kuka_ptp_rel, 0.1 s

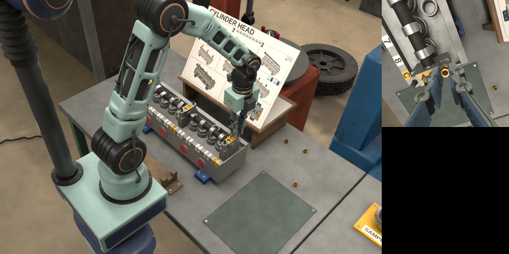R joints -2 21 -7 117 4 43 88, 450 -35 213, 0 0 -100, 100 -10 0, 13. Torso joints 427. Base. Camera -250 -600 1120, 46 53 -71, 75 -66 0

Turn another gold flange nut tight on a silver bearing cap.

PTP_REL {A1 -2.35, A2 0.15, A3 -2.64, A4 0.02, A5 1.21, A6 0.06, A7 10.61}
GRIP(0.1)
